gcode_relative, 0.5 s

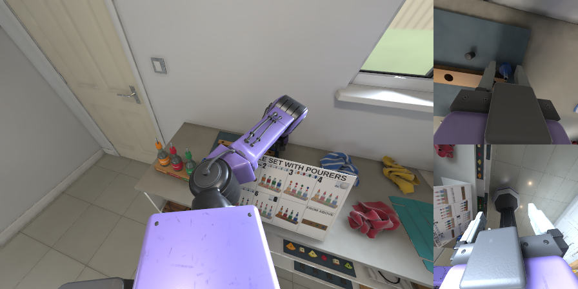R 484 -72 433, 0 0 -100, 0 -100 0, 94. L 470 668 38, 7 19 -98, 92 -38 0, 43. Base. Head 85 46. Camera 58 81 703, 6 69 -72, 100 -9 0

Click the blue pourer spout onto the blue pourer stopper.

T2 G91 G1 X0.6 Y-0.2 Z-7.8
